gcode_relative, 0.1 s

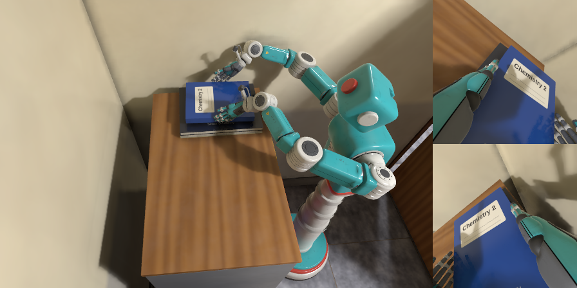R 434 -305 96, 39 87 -29, 67 -48 -57, 20, tips 37 68 49, 17 95 64, 3 101 67, -12 95 64, -27 80 57. L 441 -197 98, 39 -87 -29, -67 -49 56, 19, tips 36 -69 49, 18 -95 64, 3 -100 68, -12 -95 65, -27 -81 56. Camera 531 514 824, -5 -59 -81, -100 8 0

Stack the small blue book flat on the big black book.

T1 G91 G1 X0.6 Y1.0 Z-1.9 A0.0 B0.0 C0.0 S5.2
T2 G91 G1 X-0.5 Y1.7 Z-2.1 A0.0 B-0.1 C0.3 S4.1
